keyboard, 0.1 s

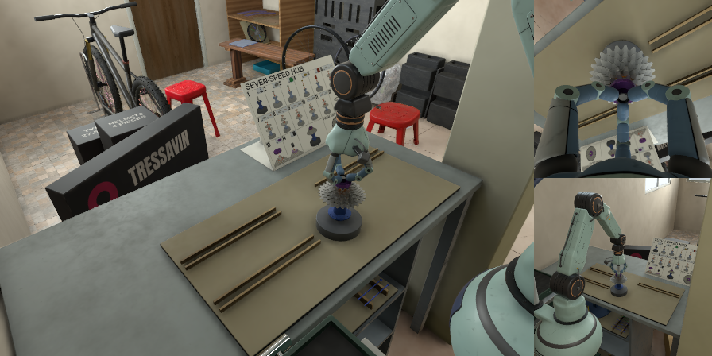R 162 508 697, -2 100 0, -94 -1 34, 15, tips 0 -16 131, 14 8 131, -13 7 130. Base. Camera 1490, -3 58 81, 100 4 0

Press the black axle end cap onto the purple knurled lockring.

> x15
